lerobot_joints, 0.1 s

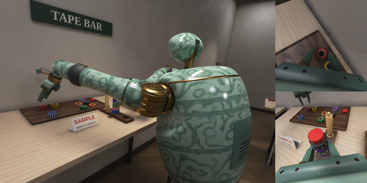R joints 119 0 -100 116 -164 82 69, 475 162 77, 63 53 -58, 64 -77 0, 41. L joints 120 34 -113 42 -125 88 38, 742 487 76, 28 42 -86, 82 -58 -2, 50. Torso joints 169. Base. Camera -224 604 345, 74 -63 -22, -63 -77 8
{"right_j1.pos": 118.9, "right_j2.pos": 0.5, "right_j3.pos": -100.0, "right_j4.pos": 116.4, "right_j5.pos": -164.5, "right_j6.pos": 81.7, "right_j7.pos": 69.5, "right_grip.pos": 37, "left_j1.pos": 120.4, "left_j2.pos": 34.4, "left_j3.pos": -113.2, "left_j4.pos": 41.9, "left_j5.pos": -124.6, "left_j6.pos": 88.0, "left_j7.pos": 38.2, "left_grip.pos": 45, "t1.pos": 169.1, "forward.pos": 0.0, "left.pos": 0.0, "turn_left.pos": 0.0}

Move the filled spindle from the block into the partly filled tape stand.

{"right_j1.pos": 120.7, "right_j2.pos": 0.8, "right_j3.pos": -99.0, "right_j4.pos": 116.6, "right_j5.pos": -162.1, "right_j6.pos": 81.4, "right_j7.pos": 69.2, "right_grip.pos": 30, "left_j1.pos": 120.3, "left_j2.pos": 34.4, "left_j3.pos": -113.2, "left_j4.pos": 42.0, "left_j5.pos": -124.6, "left_j6.pos": 88.0, "left_j7.pos": 38.3, "left_grip.pos": 45, "t1.pos": 169.9, "forward.pos": 0.0, "left.pos": 0.0, "turn_left.pos": 0.0}
